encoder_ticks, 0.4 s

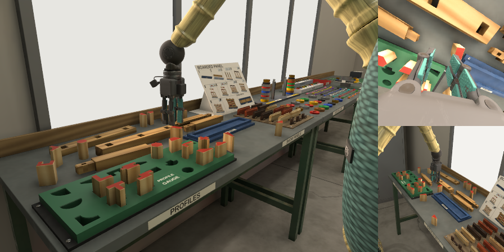R joints 146 14 2 108 -19 -39 -160, 708 -300 102, 0 0 -100, -19 -98 0, 38. Torso joints 549. Base. Camera 301 518 354, 37 -88 -29, -92 -39 1
3705,2202,2069,3281,1827,1608,230,38,549,0,0,2048

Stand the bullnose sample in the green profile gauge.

3692,2290,2089,3261,1705,1580,205,38,549,0,0,2048
